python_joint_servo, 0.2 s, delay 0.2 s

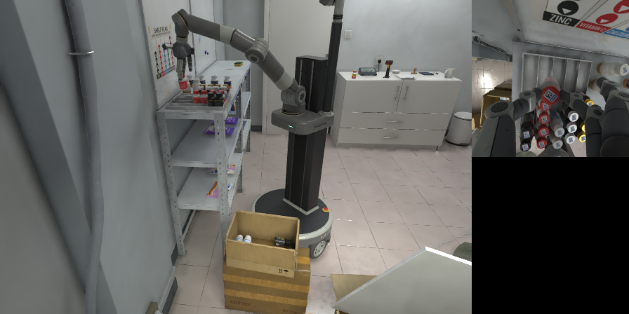R joints -6 44 -76 53 -5 118 40, 601 -337 1273, 0 -26 -97, -65 -73 20, 29, tips 0 -27 176, 30 95 176, 0 25 178, -30 96 176. Torso joints 739. Base. Camera 1325 1140 1577, -53 -72 -46, -80 60 -3
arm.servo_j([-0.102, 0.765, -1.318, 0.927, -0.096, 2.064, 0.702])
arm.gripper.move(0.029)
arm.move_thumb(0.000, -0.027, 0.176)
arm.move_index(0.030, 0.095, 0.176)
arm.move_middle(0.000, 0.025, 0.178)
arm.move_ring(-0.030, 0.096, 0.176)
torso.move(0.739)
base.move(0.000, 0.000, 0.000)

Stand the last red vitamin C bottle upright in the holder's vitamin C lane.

arm.servo_j([-0.212, 0.781, -1.343, 1.133, 0.018, 1.836, 0.794])
arm.gripper.move(0.015)
arm.move_thumb(0.000, -0.020, 0.174)
arm.move_index(0.030, 0.094, 0.176)
arm.move_middle(0.000, 0.013, 0.174)
